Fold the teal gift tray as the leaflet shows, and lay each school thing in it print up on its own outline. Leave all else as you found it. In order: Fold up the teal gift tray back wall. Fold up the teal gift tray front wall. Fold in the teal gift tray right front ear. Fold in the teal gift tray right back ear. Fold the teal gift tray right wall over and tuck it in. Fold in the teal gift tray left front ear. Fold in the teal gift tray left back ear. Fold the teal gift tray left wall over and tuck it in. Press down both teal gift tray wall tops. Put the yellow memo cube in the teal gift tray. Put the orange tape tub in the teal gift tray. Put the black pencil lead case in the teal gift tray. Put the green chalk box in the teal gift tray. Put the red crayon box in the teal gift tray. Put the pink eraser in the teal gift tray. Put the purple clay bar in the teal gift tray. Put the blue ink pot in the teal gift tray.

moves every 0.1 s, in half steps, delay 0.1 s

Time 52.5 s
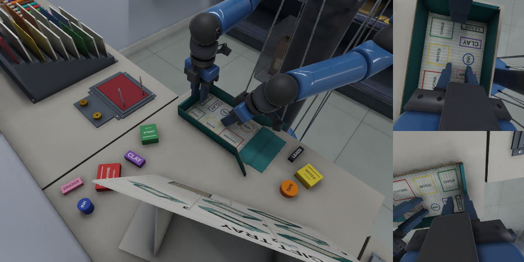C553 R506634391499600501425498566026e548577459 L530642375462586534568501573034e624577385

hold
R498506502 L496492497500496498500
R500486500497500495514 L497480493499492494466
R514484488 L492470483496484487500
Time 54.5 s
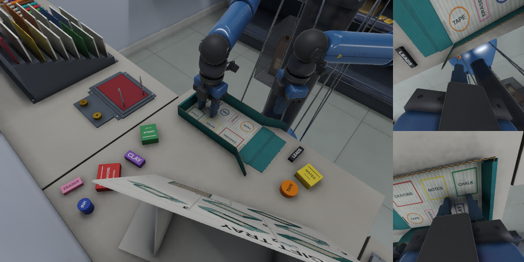C553 R514644385500600500425500566040e546577457 L569637378499600500478500598000e649575389

L510514445500464502500
L494504432500464500500
L470500427500464500500
L450498440500464500500
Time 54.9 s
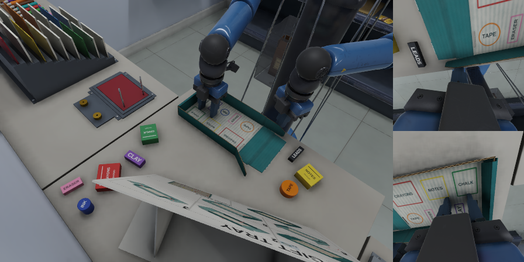C553 R514644385500600500425500566040e546577457 L569640366498600500452500588000e646575392

L441498461500464500500
L431498488500464500500
L426498510500466500500
L436498527500478500500
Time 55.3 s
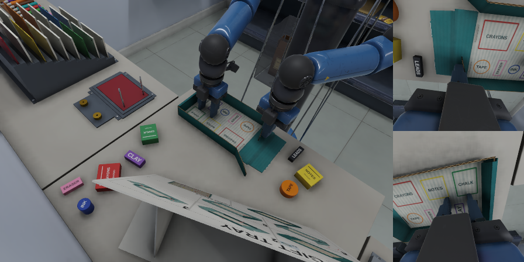C553 R514644385500600500425500566040e546577457 L553640360499600499427499569000e629577386

L452500538
L471500548
L486500553
L497500534
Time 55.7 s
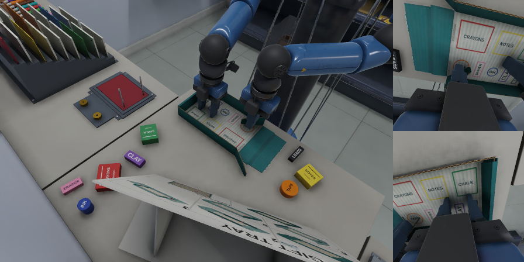C553 R514644385500600500425500566040e546577457 L546639371499600499425500566000e625577386

hold
hold
hold
hold
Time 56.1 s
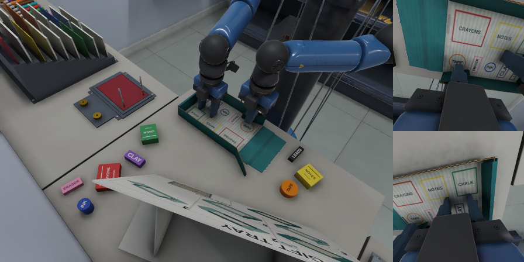C553 R514644385500600500425500566040e546577457 L546639372498600499425499566000e625577386

hold
L498502498
hold
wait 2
L496464499
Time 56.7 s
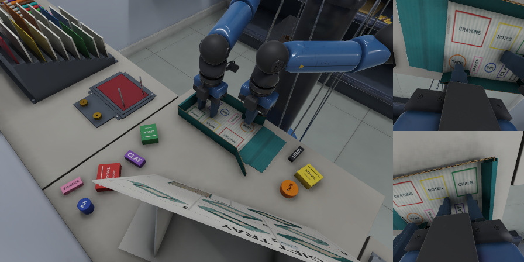C553 R514644385500600500425500566040e546577457 L546640372498600499425499566000e625577386

L491434491
L476448458
L460476424
L453492408
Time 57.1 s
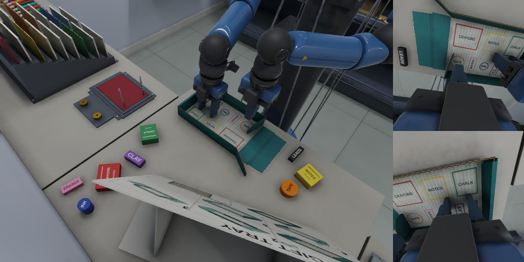C553 R514644385500600500425500566040e546577457 L541629363498600500425499566000e619576384

L451498402
L454500400
L453500402
L454512409
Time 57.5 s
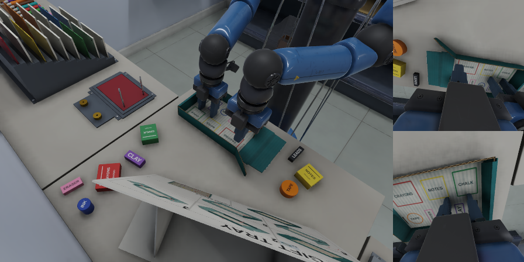C553 R514644385500600500425500566040e546577457 L531629342499600500425499566000e604573375

L461526420
L479542450
L499550482
L533538495
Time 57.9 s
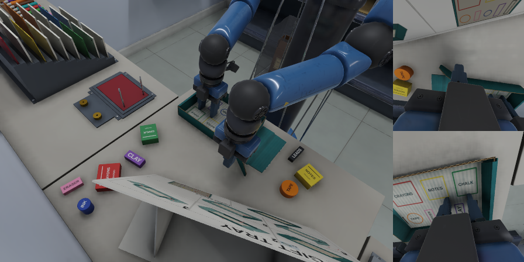C553 R514644385500600500425500566040e546577457 L526636330499600500425499566000e596569368

L563516497
L573506512
L568504534
L549502551
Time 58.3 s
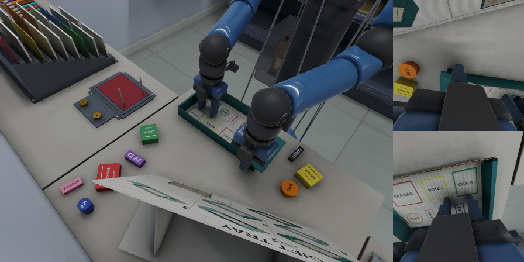C553 R514644385500600500425500566040e546577457 L541639333498600499425499566000e610574375

L527502563
L502502569
L480502570
L463502559
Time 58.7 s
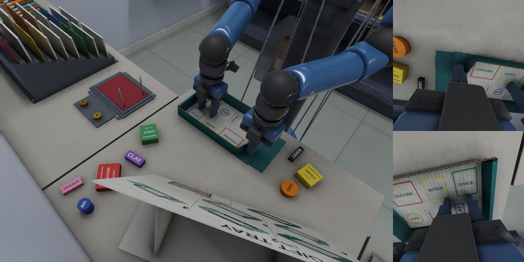C553 R514644385500600500425500566040e546577457 L543639348498600499425499566000e616576381

L452500540
L445498518
L443500504
L464500499
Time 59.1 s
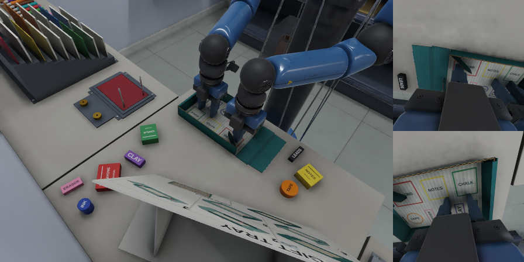C553 R514644385500600500425500566040e546577457 L533639354499600499425500566000e611575380

L488500498
hold
L500494498
L500466500
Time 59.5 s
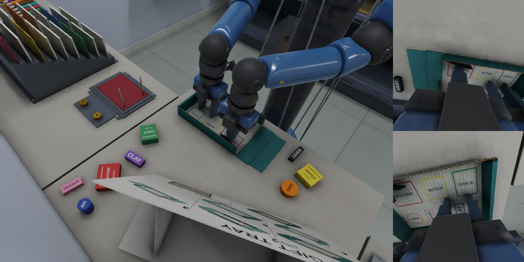C553 R514644385500600500425500566040e546577457 L530639354498600499425499566000e606574379

L506440501500500500540
L538452487502500500540
L571478472504500503540
L583498467504500503540
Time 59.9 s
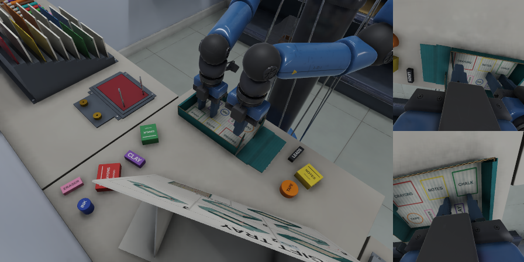C553 R514644385500600500425500566040e546577457 L538629351497600501425497566000e614576380

L583508469502500502540
L574520474502500502538
L562532479504500503500
L540540488
